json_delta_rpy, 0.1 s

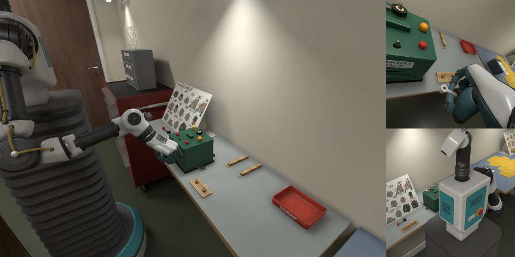R 385 -417 901, 5 -2 -100, 80 -60 5, 0, tips 19 36 106, 21 54 108, 7 45 63, -10 43 56, -22 41 51. Base. Camera 184 -955 1333, 44 78 -44, 86 -51 -3

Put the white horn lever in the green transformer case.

{"arm": {"position": {"x": 6.4, "y": 8.5, "z": 8.8}, "rotation": {"roll": -0.2, "pitch": -0.2, "yaw": -6.1}}}
